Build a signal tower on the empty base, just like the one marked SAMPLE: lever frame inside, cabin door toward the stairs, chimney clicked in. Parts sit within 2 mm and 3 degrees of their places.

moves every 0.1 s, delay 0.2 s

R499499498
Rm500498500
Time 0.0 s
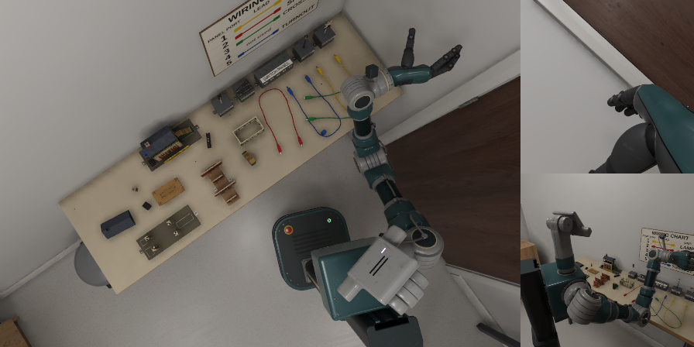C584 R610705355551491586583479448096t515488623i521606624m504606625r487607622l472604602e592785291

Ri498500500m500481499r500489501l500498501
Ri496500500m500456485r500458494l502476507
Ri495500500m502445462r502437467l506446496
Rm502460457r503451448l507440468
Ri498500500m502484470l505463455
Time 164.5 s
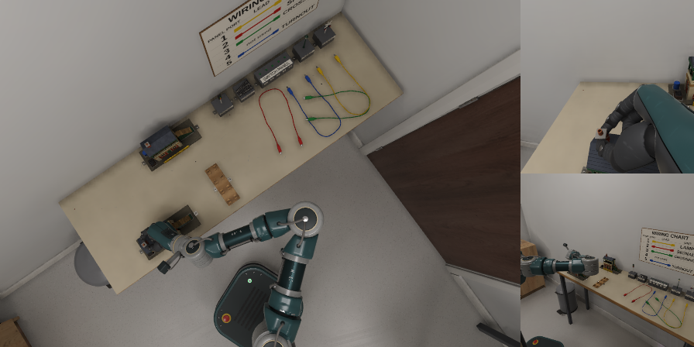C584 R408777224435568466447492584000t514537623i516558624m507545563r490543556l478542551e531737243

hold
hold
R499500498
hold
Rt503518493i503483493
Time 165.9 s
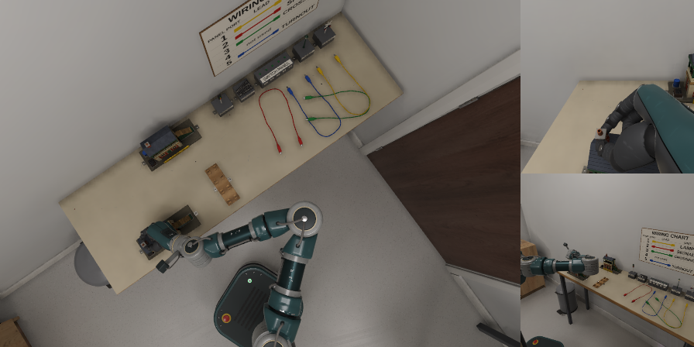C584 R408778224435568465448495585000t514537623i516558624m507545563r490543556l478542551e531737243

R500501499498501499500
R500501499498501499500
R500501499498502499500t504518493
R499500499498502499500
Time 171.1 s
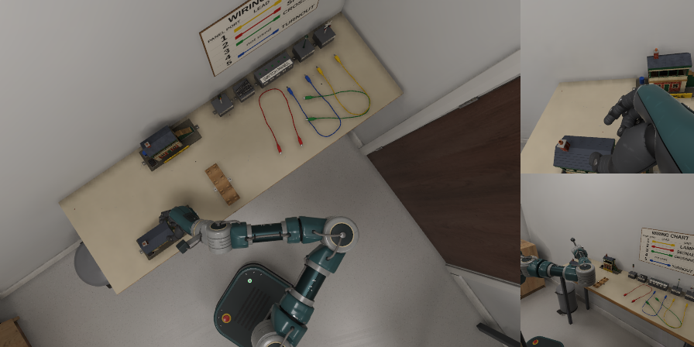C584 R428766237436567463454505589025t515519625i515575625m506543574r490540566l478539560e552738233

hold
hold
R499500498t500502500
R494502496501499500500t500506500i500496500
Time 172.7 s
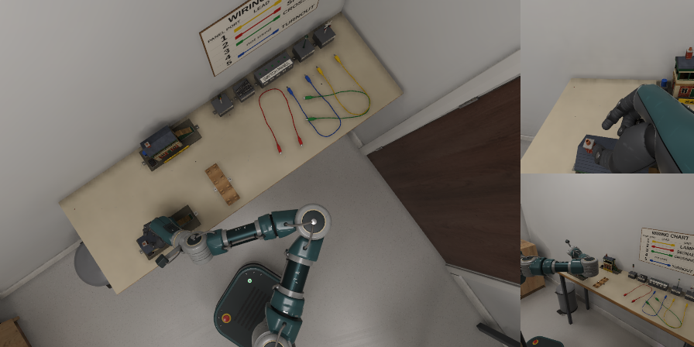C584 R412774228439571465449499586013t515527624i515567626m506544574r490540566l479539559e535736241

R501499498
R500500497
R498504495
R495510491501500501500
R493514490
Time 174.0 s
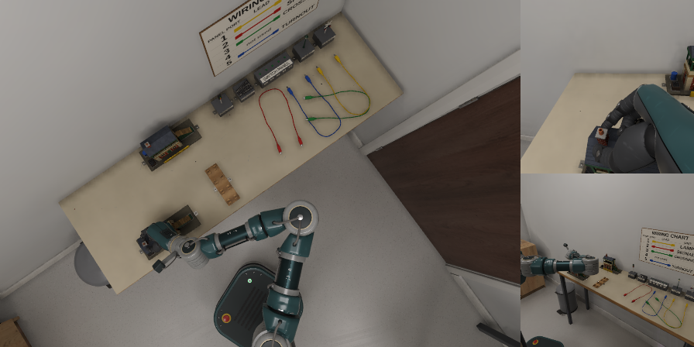C584 R407781224439571465449498586009t515530625i516564626m506544574r490540566l479539559e528739243

Ri500492500
Rt500505500i501492500
Rt500502500i501495499
Rt501510496i502488495m500500499r500500499l500500499
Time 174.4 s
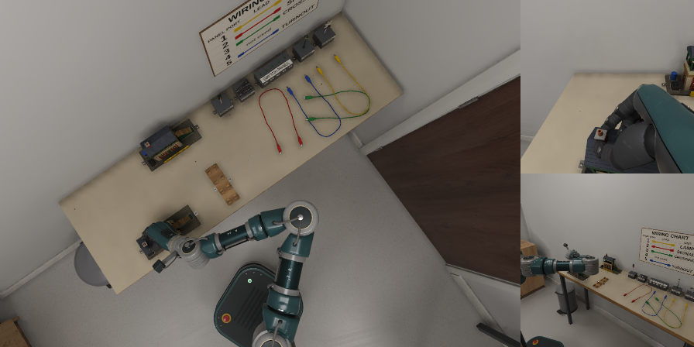C584 R407781224439571465449498586002t515534625i516559627m506544574r490540566l479539559e528739243

Rt502519493i503481492m500500497r500500497l501500497
Rt502524490i504477489
Rm500500497r500500497l501501497
Rt503524491m500500497r500500497
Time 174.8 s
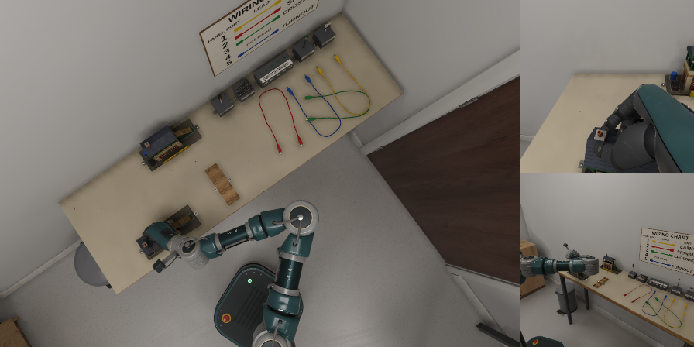C584 R407781224439571465449498586000t515535624i516556626m506544572r490540564l479539558e528738243

Rt503523491i503477490m500500497l500500498
Rm500500497r500500497l500500498
hold
Rm500500497r500501497l500501498
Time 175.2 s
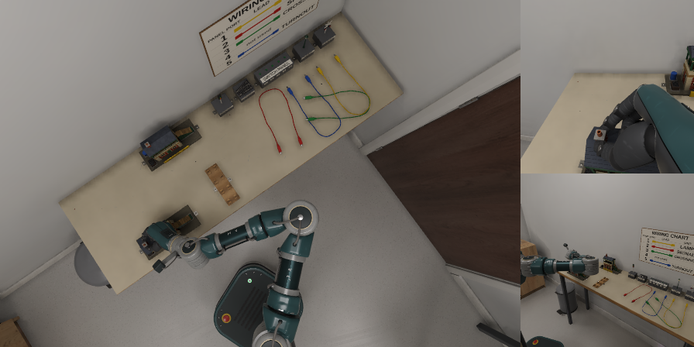C584 R407781224439571465449498586000t515535624i517556626m506544568r490540561l479540555e528739243

R500499499500499500500
R500499499500497500500m500500497r500501498l500501498
R500499500500496500500
R500499499500495500500
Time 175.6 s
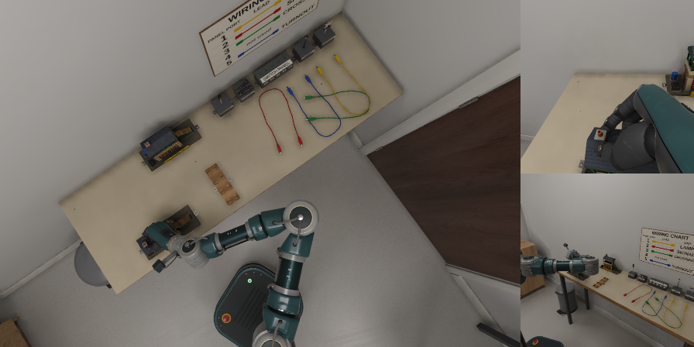C584 R407781224439571465449498586000t515535624i516556626m506544565r490541558l478541552e528738243

R500499499500496500500m500501499r500501499
hold
hold
R500499499500502500500r499502499
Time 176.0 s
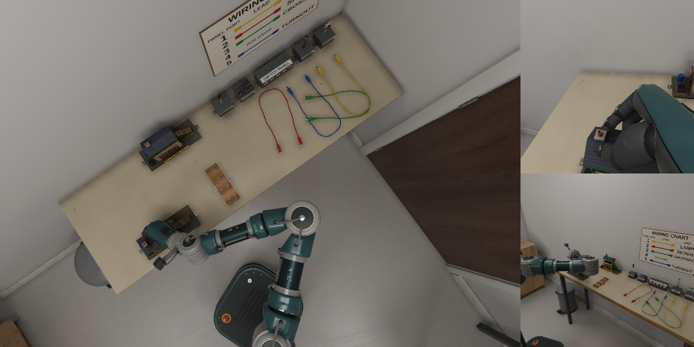C584 R407781224441571461444499583000t515535624i516556626m506545563r490541557l478541551e529738243

R500499499500503500500
hold
R500500499500501500500
hold
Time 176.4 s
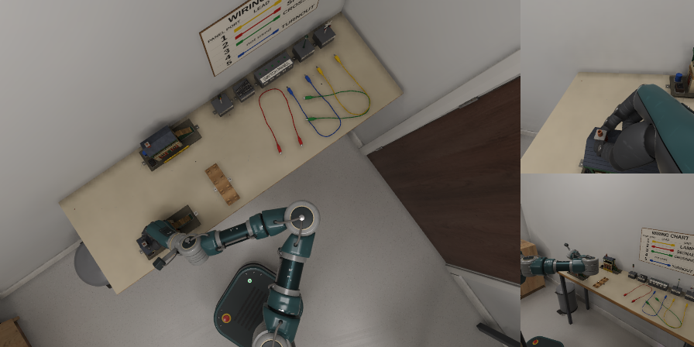C584 R407781224440571463446499584000t515535624i516556626m506545563r490543556l478541551e529738243

hold
Rt502518494i503482493
Rt501506498i501494498
Rt500499500i500501500
Rt500499500i500501500
Rt500499500i500502500
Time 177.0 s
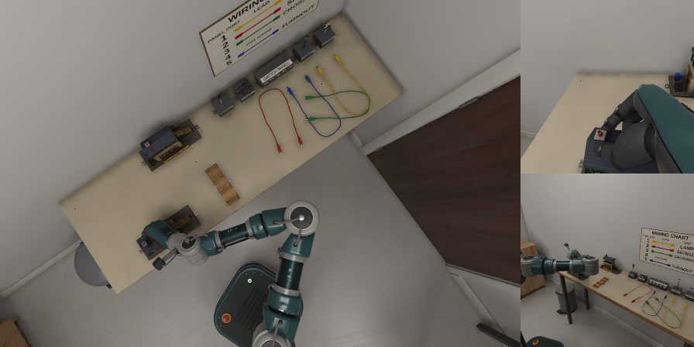C584 R407781224440571463446499584002t515534624i516557626m506545563r489543556l478541551e529738243

Rt500498500i500502500
Rt500495499i499507499m500500502r500499501l500499501
Rt500490500i499511499m500501504l500499504
Rt500493500m500499506r500498506l500499503
Rm500499503r500499504l501499505
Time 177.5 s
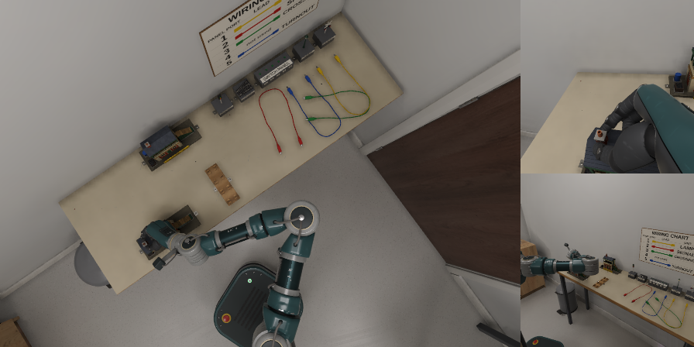C584 R407781224440571463446499584007t515531624i516560626m506545564r489543556l478541551e529738243

Ri500501500m500498505r500499506l501499504
Rr500499505l501499504
Rm500499504
Rm500500502
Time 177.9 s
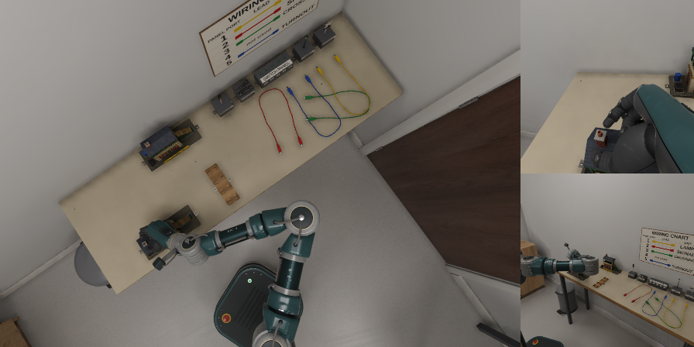C584 R407781224440571463446499584018t515524624i515570625m506544569r490541561l478540556e529738243

Rm500501502r500500501
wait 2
R500492498t500495500i500505500
R501483498
R505474501
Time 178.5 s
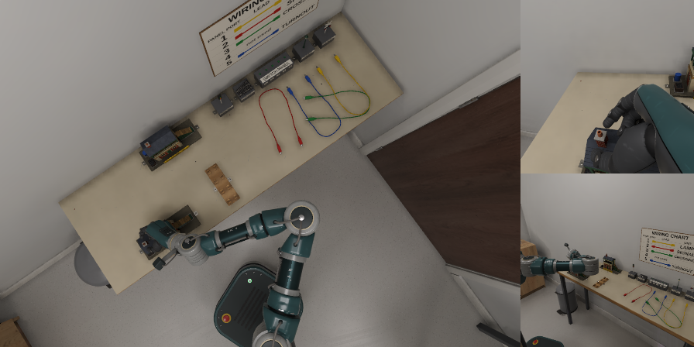C584 R407781224440571463446499584018t515524624i515570625m507544574r490540566l478539559e529738243

R511471505
R523474513
R532480519
R535486521
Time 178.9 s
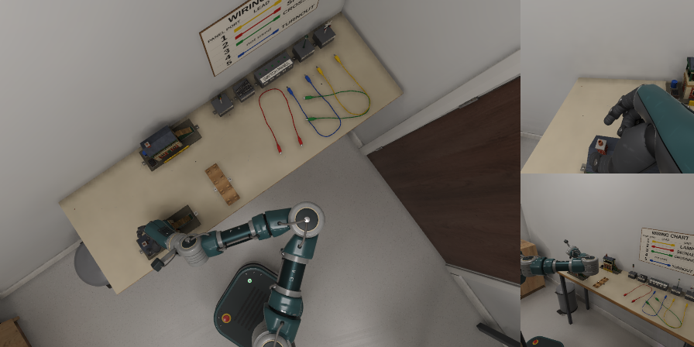C584 R409772226440571463446499584025t515519624i515574625m507544574r490540566l478539559e532736242

R531489518
R525492515
R521494512
R517496509
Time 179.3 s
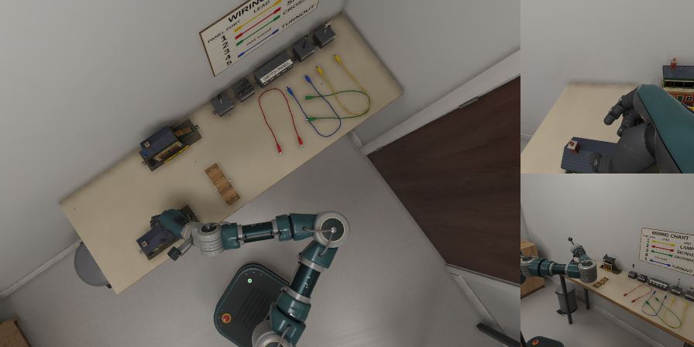C584 R422766234440571463446499584025t515519624i515575625m507544574r490540566l478539559e548737236

R512497506
R506498503
hold
hold
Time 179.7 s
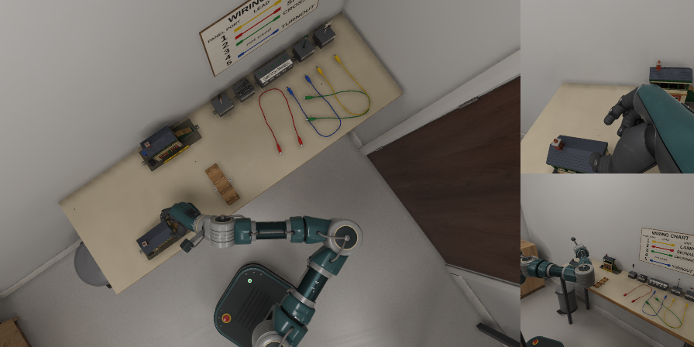C584 R430764239440571463446499584025t515519624i515575625m507544574r490540566l478539559e555737231

hold
hold
hold
hold
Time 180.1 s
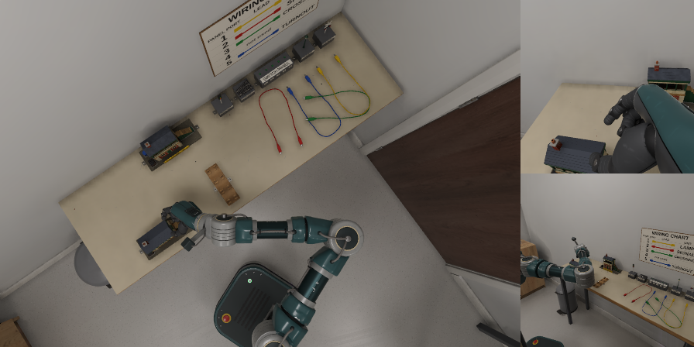C584 R430764239440571463446499584025t515519624i515575625m507544574r490540566l478539559e555737231

hold
hold
hold
hold
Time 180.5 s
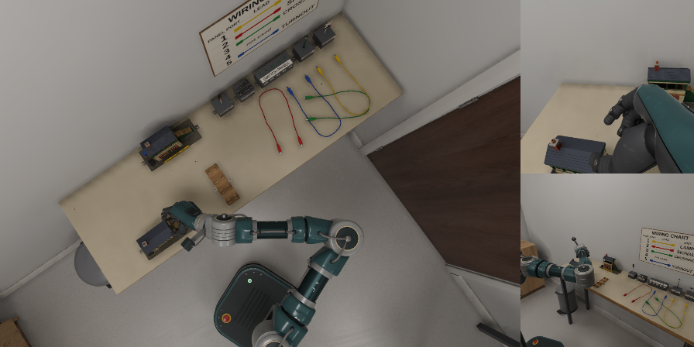C584 R430764239440571463446499584025t515519624i515575625m507544574r490540566l478539559e555737231

done
